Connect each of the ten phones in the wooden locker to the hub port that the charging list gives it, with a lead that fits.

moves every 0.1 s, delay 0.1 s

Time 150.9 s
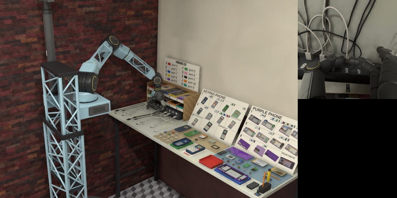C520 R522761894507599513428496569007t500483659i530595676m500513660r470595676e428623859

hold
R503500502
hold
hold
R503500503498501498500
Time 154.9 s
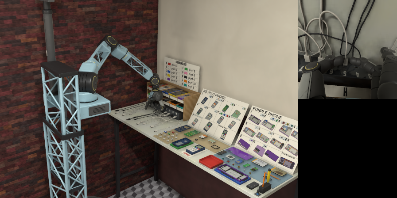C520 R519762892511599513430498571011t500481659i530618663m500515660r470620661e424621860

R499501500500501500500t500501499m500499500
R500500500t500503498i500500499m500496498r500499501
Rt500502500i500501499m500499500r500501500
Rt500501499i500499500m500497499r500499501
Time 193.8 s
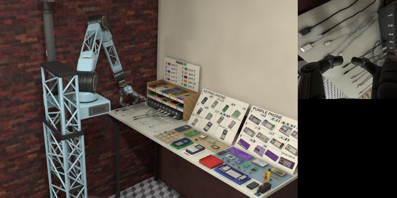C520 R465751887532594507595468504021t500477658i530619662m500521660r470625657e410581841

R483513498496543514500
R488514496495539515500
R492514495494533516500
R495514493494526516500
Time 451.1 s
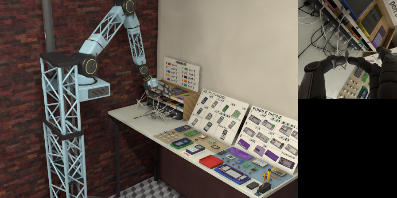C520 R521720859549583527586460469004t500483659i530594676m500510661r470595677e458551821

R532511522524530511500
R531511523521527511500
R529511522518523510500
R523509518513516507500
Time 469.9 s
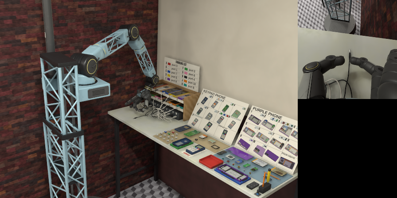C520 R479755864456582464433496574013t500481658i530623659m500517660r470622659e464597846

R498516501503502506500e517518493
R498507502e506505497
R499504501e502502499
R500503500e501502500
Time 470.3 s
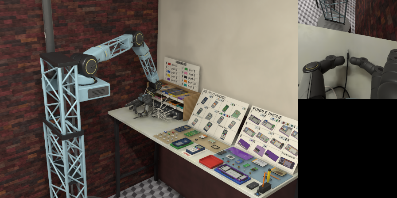C520 R478761865448579468435488575013t500481658i530623659m500517660r470622659e472608843

Re500502501
hold
hold
hold
R496506500
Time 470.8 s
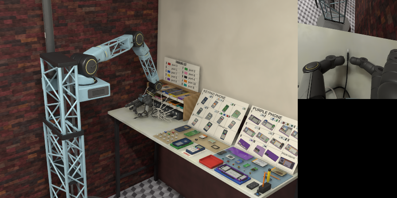C520 R478762865448579468435488575013t500481658i530623659m500517660r470622659e472608843

R493513500501500501500
R492515500
R497512500
R499508500
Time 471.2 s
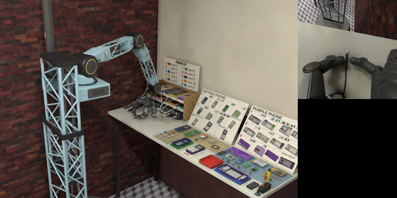C520 R476766865447579469435487575013t500481658i530623659m500517660r470622659e473612843

R500506499t500502500i500502498m500498500r500503497
R500504500t500504501m500495500
Rt500504501
Rt500503501m500495500r500503497
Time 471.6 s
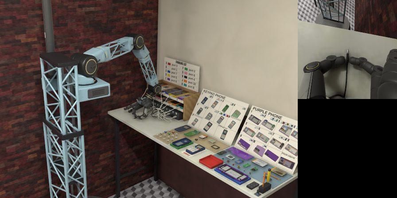C520 R476767865448579469435487575007t500483657i530622659m500514660r470621660e473613843

Rt500503501m500495500
Rm500495500
Rt500503501m500499500
Rt500499500m500497498
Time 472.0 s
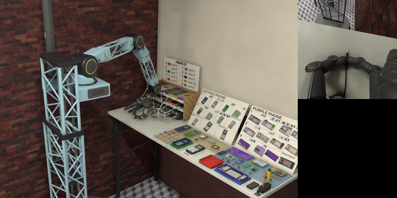C520 R476767865448579469435487575001t500486657i530622660m500510661r470621661e473613844

Rt500501499i500499500m500494496r500501499
Rt500503498i500495504m500490494r500497503
Ri500493506m500491495r500493505
Rt500505498i500494505r500492506
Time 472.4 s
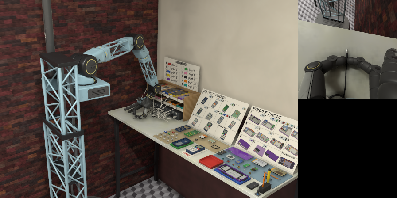C520 R476768865448579469435487575000t500485656i530616665m500509659r470619662e473613844

Ri500495503r500492506
Ri500496503r500492506
Ri500498501
hold
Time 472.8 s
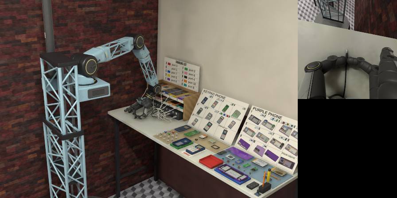C520 R476767865447579469435486575000t500485657i530607671m500509659r470617664e473612843

R499502499t500508496m500488493r500492506
R500500499500500500500i500497502m500487492
R500497499t500509496i500495503m500486492
R500494499r500492505
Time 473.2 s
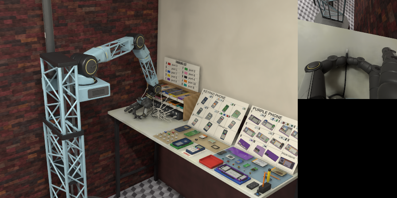C520 R476767865447579470435485575000t500486657i530607671m500509660r470615666e474612843

R500486500498500494500i500498501
R499475500496500484500t500507496i500498501m500487493r500497502
R499464501494502475500i500498501m500489494r500494504
R500460499494504468500i500498501m500488493e438438514
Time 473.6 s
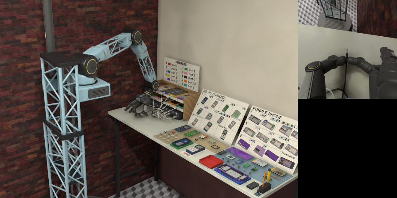C520 R476759865462586467435500576000t500486658i530602673m500509660r470607671e463598847

R504460499496507465500t500509494i500498501m500486491r500497501e438441508
R507463498500511466500i500498501e440447504
R508468497504515468500t500510494m500485491r500499500e443456502
R509472496507517469500i500498501r500495502e445464501
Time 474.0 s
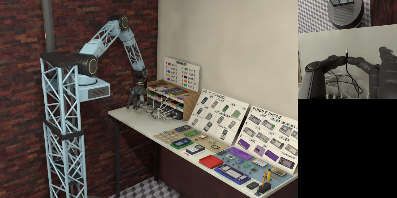C520 R479746864494594467451526583000t500486657i530600674m500509660r470603672e445582849

R511475495511521472500e445471500
R512477495515524474500r500495503e442479502
R514479494519528476500i500499500r500495502
R516481493523532479500
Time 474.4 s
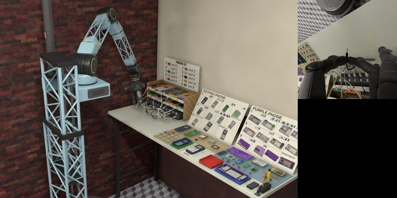C520 R485736862524595481495521598000t500486658i530598675m500509661r470597676e420568849

R519482492527536482500i500499500
R520484492530537486500i500497501
R520486493531538490500
R520488493532538494500
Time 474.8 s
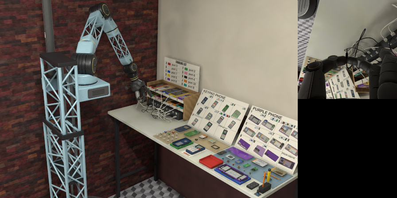C520 R492729860540592501544480588000t500486658i530596676m500509661r470594676e416562846

R521490493531538497500e545481478
R520491493530536500500e547484477
R518492494528533503500e543488479
R517494495527532505500e540491481
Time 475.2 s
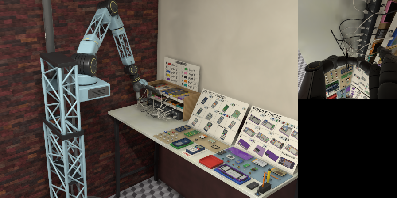C520 R500726857546588515574453547000t500486658i530595676m500509661r470594676e428557840

R517495496527532506500e537494483
R518496495526532508500e534497483
R518496495526531509500e532498484
R518496495525531510500e533498482
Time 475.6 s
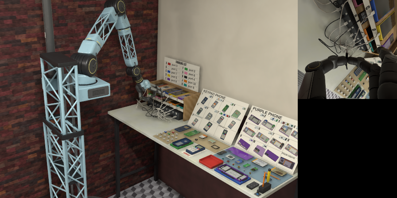C520 R506724856548584525587452492000t500486658i530595676m500509661r470594676e442554833

R518497495524530510500e539498477
R519498495523529511500e544498471
R520498495522529511500e547499466
R521497495522529512500e547499463
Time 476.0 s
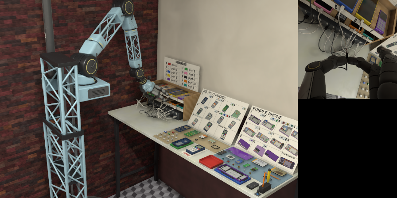C520 R514723854549581531579474444000t500486658i530595676m500509661r470594676e456553825

R529498495519525511500
R547500493511514507500
R561503493
R562506495
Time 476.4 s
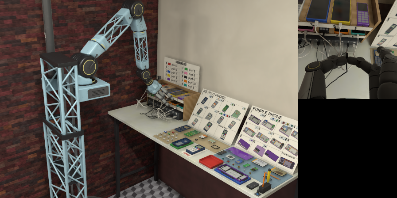C520 R531723851550580534560496420000t500486658i530595676m500509661r470594676e476555808

R553507499
R542508504
R531507507
R519504507500500499500
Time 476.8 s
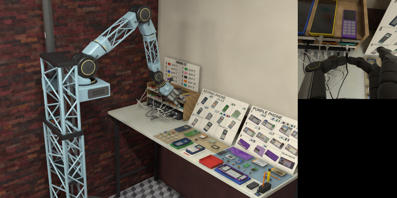C520 R549726852549580534561496421000t500486658i530595676m500509661r470594676e486561803

R510501506i500499500m500486492
R503500504t500508495m500487493
R502499503t500505497i500498501m500492496r500499501
R502500501i500499501m500493496
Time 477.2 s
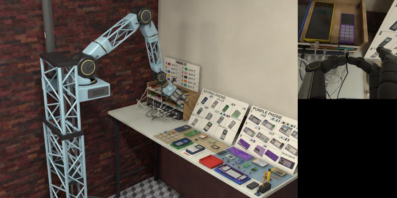C520 R552727854550580534561496421000t500486658i530594676m500509661r470594676e486563804

hold
Ri500501500r500501500
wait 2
R501500503500502500500
R503501505499504499500
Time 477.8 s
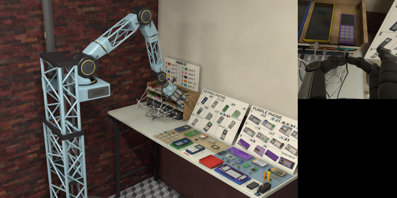C520 R553727854550580534560496420000t500486658i530595677m500509661r470595677e486563805

R504501506
R503501505498502498500
R503502502497501498500r500500499
R501504502496500497500m500492496
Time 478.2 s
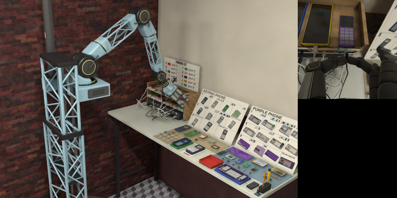C520 R554727856552580530557494418000t500486658i530595677m500509661r470595677e483564809

R500505501m500493496
R500504501498500498500m500492496
Rm500493496
R500500500499500499500
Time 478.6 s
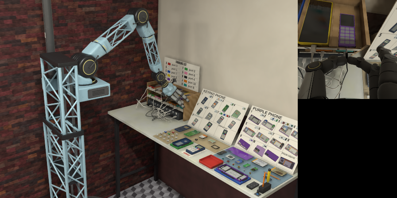C520 R554729856554579528557489419000t500487657i530595677m500509661r470595676e480566816

hold
R500500500
hold
hold
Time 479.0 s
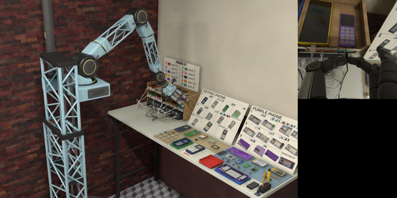C520 R554729856555579527557488419000t500487657i530595677m500509662r470595676e479566816

hold
hold
R500499500
R500499500500502500500
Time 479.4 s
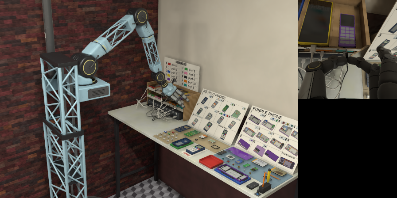C520 R554729856555579527557488419000t500487657i530595677m500509662r470595676e479566816

R500499501500504500500
R500499501500505500500
R500499501500504500500e488501513
R500500500500503500500e492501509
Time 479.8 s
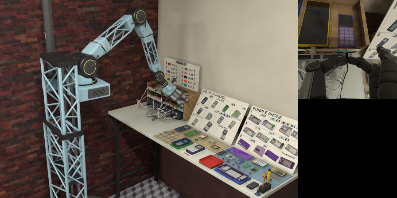C520 R555728856556579525553488416000t500487657i530595677m500509662r470595676e477566819

Re496501505
hold
Rt500503498m500492494
hold
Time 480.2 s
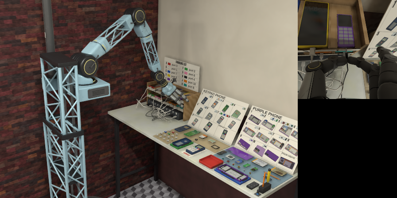C520 R555728856556579523552488415000t500487657i530595677m500509662r470595676e475567821

hold
R500500499
hold
R501500499
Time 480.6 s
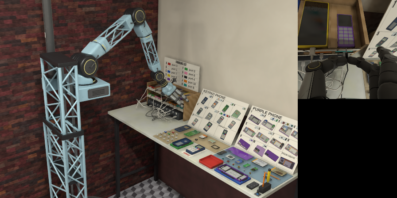C520 R554728856556579523552488415000t500487657i530595677m500509661r470595676e475567821

R502500500
R502500501
hold
hold
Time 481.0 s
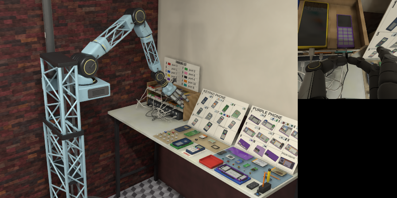C520 R555728856556579523552488415000t500487657i530595677m500509661r470595676e475567821

hold
R501500500
hold
hold
hold
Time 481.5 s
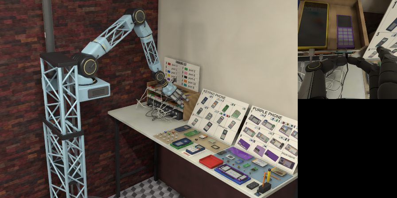C520 R555728857556579523552488415000t500487657i530595677m500509661r470595676e475567821

R500499500
R500498501
R500497501500500501500
R500497500501500501500
R501497500502500502500
R501497500502500502500
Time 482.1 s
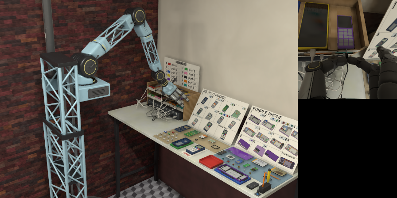C520 R555728857556580524552489415000t500487657i530595677m500509661r470595676e476566819

R501496500502500502500t500503499m500491494
R500496501502500501500
R501497501502500501500
R501497501502500501500t500503499
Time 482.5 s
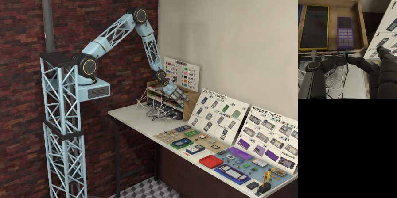C520 R555726857554580526552493415000t500487657i530595677m500509661r470595676e478564816

Rt500504499m500489493
Rt500505498m500488492
Rt500506498m500486491
Rt500507497m500485490
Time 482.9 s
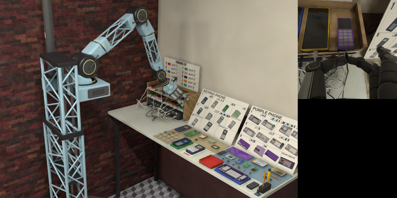C520 R555726857553580527552494415000t500487657i530595677m500509661r470595676e479564814

Rt500508496m500483489
Rm500483488
hold
hold
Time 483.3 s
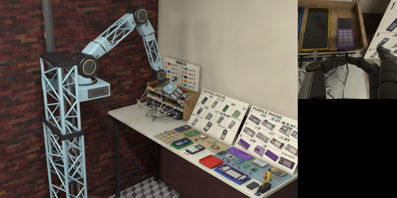C520 R555726857553580527552495415000t500487657i530595677m500509661r470595676e479564814

R502500500499500502500
R501500500497500504500
R502500500495500506500
R501500501494500507500
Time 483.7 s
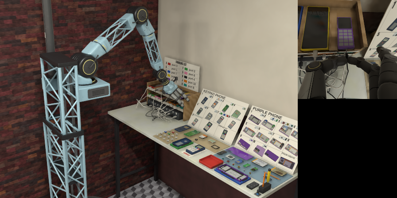C520 R555726857551582526552495415000t500487657i530595677m500509661r470595676e479564814

R501499501494500508500
R501499501494500508500
R501499500494500508500
R501499500494500507500
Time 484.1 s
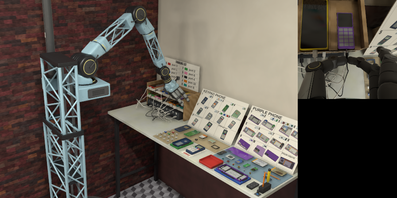C520 R555726857541589519553494415000t500487657i530595677m500509661r470595676e476564818

R501499500495500505500
R500499500496500504500t500507497m500485490r500499501
Rt500504498i500499500m500489493
R500500500t500503499m500491494
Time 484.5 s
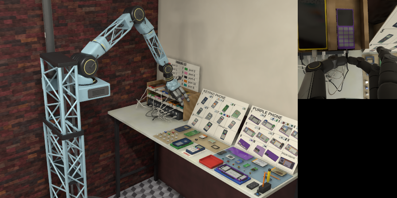C520 R555725857534593513553492416000t500486658i530595677m500509661r470595676e474564820

hold
hold
hold
Rt500506497i500502499m500488492r500501499
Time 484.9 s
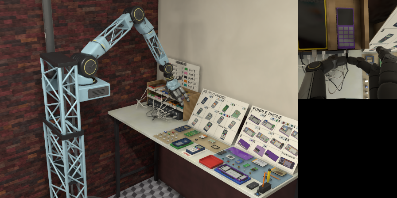C520 R555726857534593513554492416000t500486658i530594677m500509661r470594677e474565821

R501500500i500501499m500487491
R502500501t500507496
R503500501
R503500502t500508496m500486491
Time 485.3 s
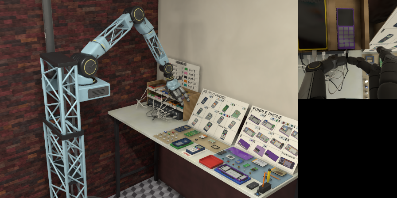C520 R556726857534593513554492416000t500486658i530594676m500509661r470595676e474565821

R503500502t500509495m500483489
R504500502t500511494m500481487
R504500502t500512493m500479485
R504500503t500514492m500477483
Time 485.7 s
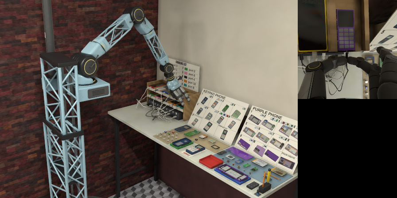C520 R556726858534593513554492416000t500486658i530594676m500509661r470595676e474565821

R505500503t500515490m500475481
R505500503t500515491
R506500503
R506500504
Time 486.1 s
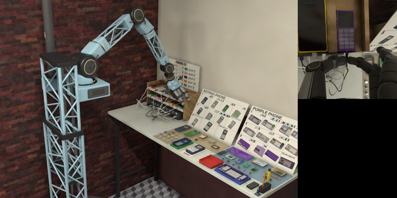C520 R557726858534593513554492416000t500486658i530594676m500509661r470595676e474566821

R506500504
R500501500500500500500
hold
hold
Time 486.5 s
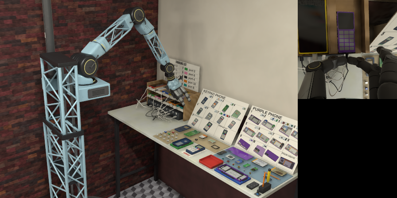C520 R557726859534593513554492416000t500486658i530594676m500509661r470595676e474566821

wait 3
Rt500511493m500480487
Rt500504498m500493496
Rt500499500m500501500
hold
Rt500498500
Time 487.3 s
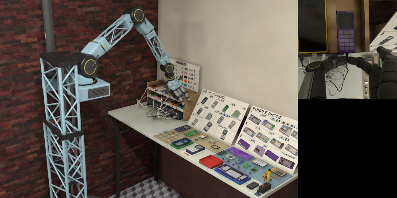C520 R557726859534593513554492416000t500486658i530594676m500509661r470595676e474566821

Rm500502500
Rt500496500i500502499m500504500r500502499
Rt500494500i500511495m500509500r500511495
Rt500496500i500516491m500507500r500516491
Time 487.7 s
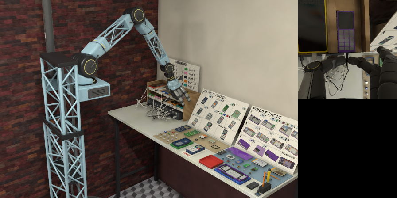C520 R557726859534593513554492416008t500482658i530598674m500514661r470598674e474566821

Rt500498500i500520488m500504499r500516490
Ri500518488m500500499r500516489
Ri500513491
R500499499t500499500i500507494m500501500r500508494
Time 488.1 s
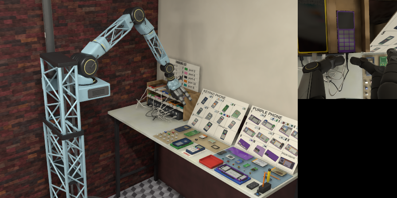C520 R557726859534593513554492416013t500480658i530621660m500517660r470618662e474566821

R497496498i500503497r500506495
R493492495t500499500i500502498m500502500
R486487491t500498500
R479484486r500502499
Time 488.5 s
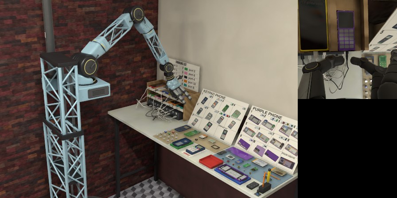C520 R554723857534593513554492416016t500479658i530624657m500519660r470624658e472562820

R468479480t500497500m500503500
R457476476500499501500t500499500m500501500
R449474475500498502500t500496500m500504500
R446476477500497503500t500499500m500501500
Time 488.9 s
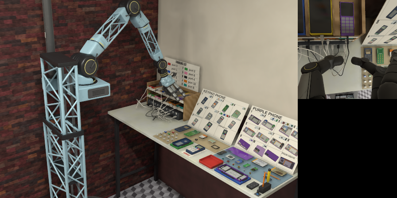C520 R539714849534593514555493417020t500477658i530625657m500521660r470625657e464549813

R444480479499497504500t500496500m500504500
R443482480499496504500t500499500m500501500
R441484482500496504500t500496500m500504500
R442485483500497503500t500499501m500501500
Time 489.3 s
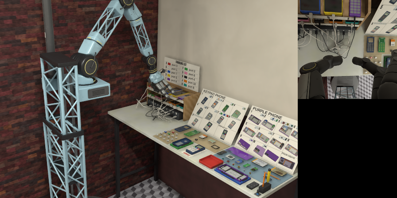C520 R516706841529594516559495419026t500475657i530625657m500524660r470625657e454536804

R448488485500498503500t500495501m500504500
R456490489t500499500m500501500
R466493492t500496500m500504500
R476495494t500493500m500506500
